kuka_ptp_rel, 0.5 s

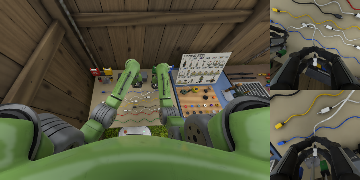R joints 1 -3 34 74 47 -130 -26, 496 -206 68, 1 0 -100, 31 95 0, 0, tips 19 -4 146, 18 5 146, -18 11 145, -18 -11 145. L joints -28 -16 77 41 45 -118 -1, 474 -37 147, 6 -14 -99, -35 92 -15, 0, tips 18 3 146, 18 -6 146, -18 -10 145, -18 12 145. Torso joints 789. Base. Camera 95 -3 815, 45 -2 -90, -4 -100 0

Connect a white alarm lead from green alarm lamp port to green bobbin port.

R: PTP_REL {A1 0.17, A2 4.94, A3 -4.96, A4 -1.75, A5 -2.37, A6 3.81, A7 -21.54}
L: PTP_REL {A1 -0.07, A2 7.64, A3 -5.07, A4 -2.56, A5 4.99, A6 -0.99, A7 -17.27}
